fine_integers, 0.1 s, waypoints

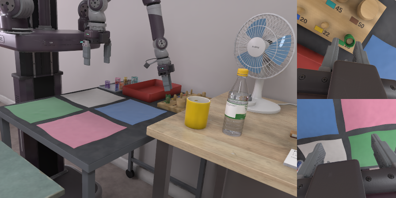R 351 -12 245, 0 0 -100, 0 -100 0, 94. L 475 347 99, 25 10 -96, 36 -93 0, 31. Base. Camera 1157 -701 421, -58 76 -30, 78 62 7
35076,-1245,24466,31399,2,-41,9400,47538,34665,9910,-30113,-5528,-4165,3143,0,0,0

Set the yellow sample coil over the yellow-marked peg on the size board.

35030,-1246,24479,31406,2,-15,9400,45879,36876,10012,-30191,-5314,-4062,3143,34,-50,2
